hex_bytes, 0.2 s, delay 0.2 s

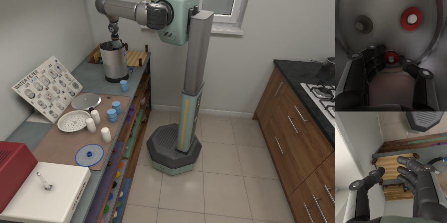R -100 501 1810, 0 100 1, -17 1 -99, 25, tips 0 -23 145, 23 21 147, 0 21 146, -23 20 146. L -390 712 1501, 1 100 2, -75 0 66, 27, tips 0 23 145, 23 -19 146, 0 -21 147, -23 -18 146. Base. Camera 1723, 2 66 75, 100 -3 0

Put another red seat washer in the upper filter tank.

800800800800800800CCA800800800800800800800800800800800800800800800800800800C268008128038007F47FF8007F48008007F4800800800800
